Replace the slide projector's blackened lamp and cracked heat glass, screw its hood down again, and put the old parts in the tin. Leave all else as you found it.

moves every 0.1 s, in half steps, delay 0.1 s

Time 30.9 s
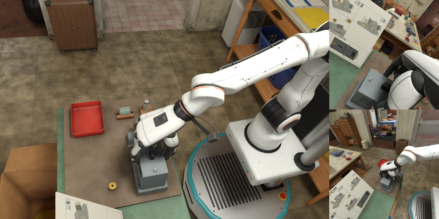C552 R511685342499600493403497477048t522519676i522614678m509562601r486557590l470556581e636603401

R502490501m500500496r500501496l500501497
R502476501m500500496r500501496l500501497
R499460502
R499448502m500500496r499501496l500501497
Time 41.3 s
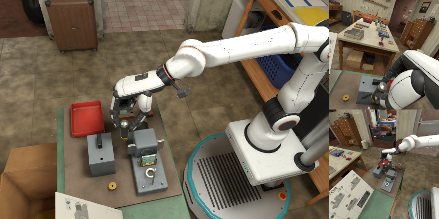C552 R485669364482593467402483507012t521542676i522585678m510564589r486560580l469560572e632603401

R423500575487488495500
R421500576486488497500
R421502574484488497500
R421516574485486495500
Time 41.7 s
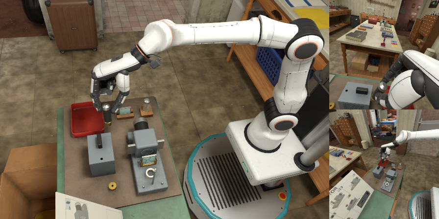C552 R469669379490590458401488499012t521542676i522585678m510564589r486560580l469560572e612607404

R427532572485486495500
R437554561482488496500
R450572548482488496500
R465574534487490495500
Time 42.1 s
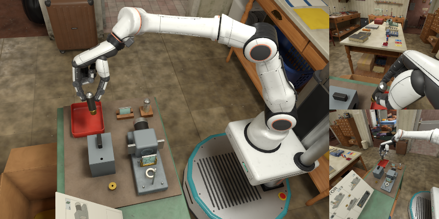C552 R453675393500585447401493489012t521542676i522585678m510564589r486560580l469560572e588620414

R474564525491492497500
R485544514492496499500
R490530509494498500500
R496514505
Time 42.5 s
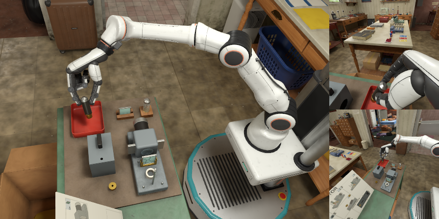C552 R447689399506580441402495482012t521542676i522585678m510564589r486560580l469560572e575632420

hold
R503498499
hold
hold
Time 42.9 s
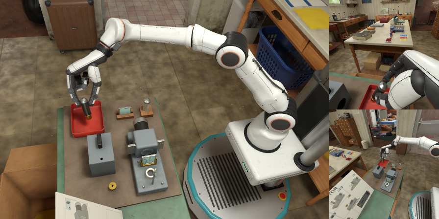C552 R447691399506579440402494482012t521542676i522585678m510564589r486560580l469560572e574634421

hold
hold
R503498497
hold
hold
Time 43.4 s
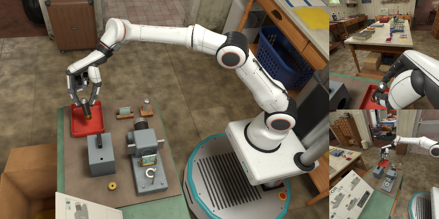C552 R447691399506580440402494482012t521542676i522585678m510564589r486560580l469560572e574634421

hold
R502508501t502510498i502490497r500501499
R503522503500498500500t501509498i501491497
R505536504t501508498i501493498
R505538504500498500500t501508498i501494498
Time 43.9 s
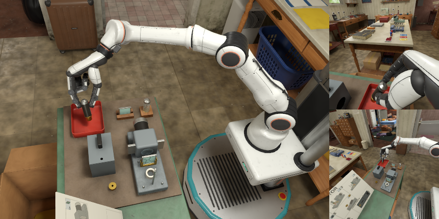C552 R447694399507580440402494482012t522541677i522585678m510564589r486561579l469560572e574634421

R505532504t501507499m500500501r499500500l501499501
R503524503i501494499m500500502r499500501
R501516509t501506499i500495499l501499502
R499512515m500500502r500499502
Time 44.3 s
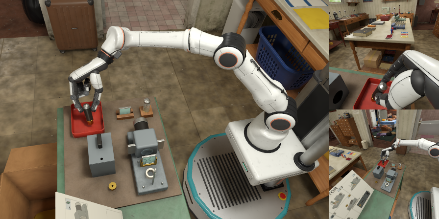C552 R448701400507579440402495481012t522541677i522585678m510564590r485561580l469559573e573636422

R497512520
R497512520m499499502l501500501
R497514520
R498514518m500500502r500500501
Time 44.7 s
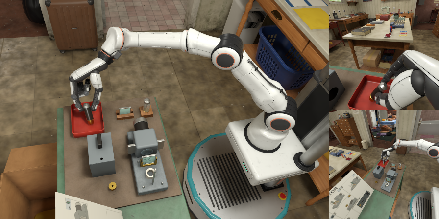C552 R447704404507580440402495481012t522541677i522586679m509563592r486560582l469558574e571638424

R496516518
R497518516l500499501
R499520516
R500522513
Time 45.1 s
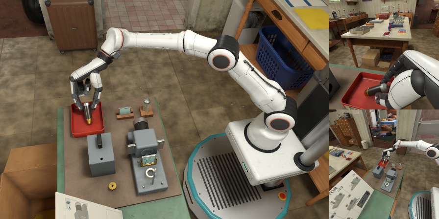C552 R446708408508580440402495481011t522542677i522585678m509563593r486560583l469558575e569642426

R499520510
R500518506
hold
R502500501
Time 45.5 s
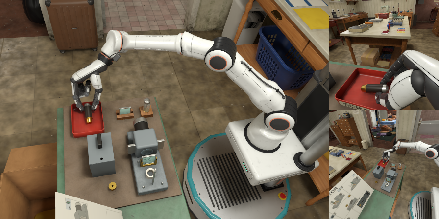C552 R445713410508579440402495481010t522543677i522585678m509563593r486560583l469558575e568645427

hold
hold
R501500498t500503499i501496499
Rt500501500i500499500
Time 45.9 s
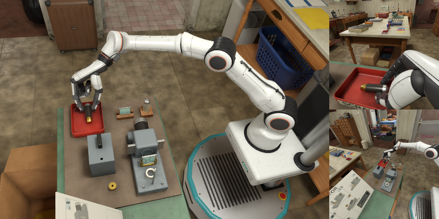C552 R445713411507580440402495481010t522543677i522585678m509563593r486560583l469558575e568645427

Rt500499500i500501500
R503496499t500499500i500501500
R503494499t500498500i499502500
R502492501t500498500i499503500
